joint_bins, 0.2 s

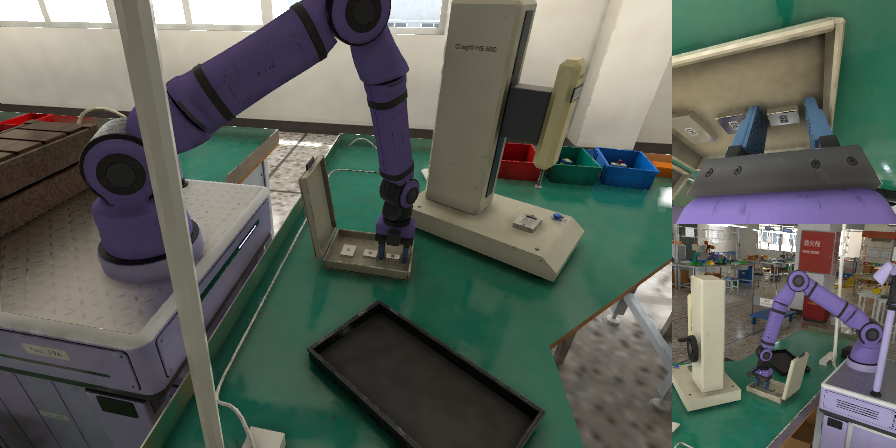R joints -26 55 8 110 -22 16 -35, 696 230 20, 0 0 -100, 100 -5 0, 49. Camera 719 -629 614, -17 84 -51, 98 20 0

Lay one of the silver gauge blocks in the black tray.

128 128 128 128 128 128 128 35
